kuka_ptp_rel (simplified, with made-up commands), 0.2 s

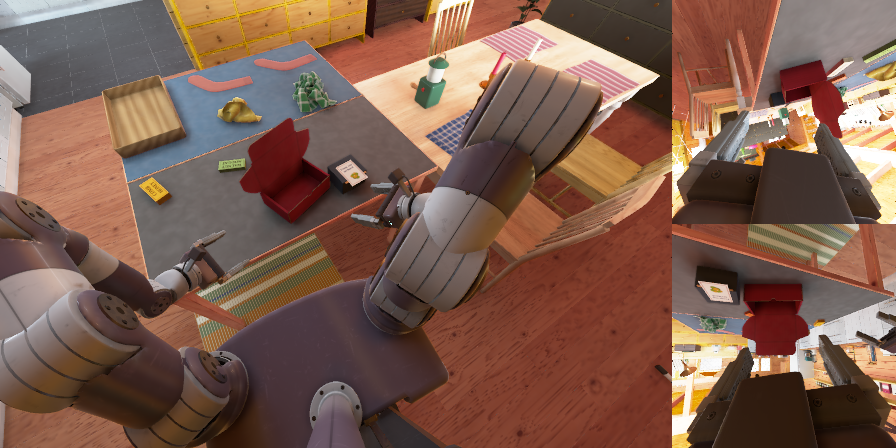R joints 59 -5 39 137 86 53 2, 302 -263 286, 72 37 -59, -54 83 -13, 94. L joints 21 32 34 124 -72 -61 142, 377 116 192, 49 -71 -52, 86 30 41, 94. Torso joints 763. Base. Camera -15 -28 843, 46 -21 -86, -42 -91 0

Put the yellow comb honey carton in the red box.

R: PTP_REL {A1 0.14, A2 -0.13, A3 -0.04, A4 0.14, A5 -0.13, A6 0.09, A7 0.00}
L: PTP_REL {A1 0.07, A2 -0.09, A3 -0.01, A4 0.07, A5 -0.04, A6 -0.02, A7 -0.04}
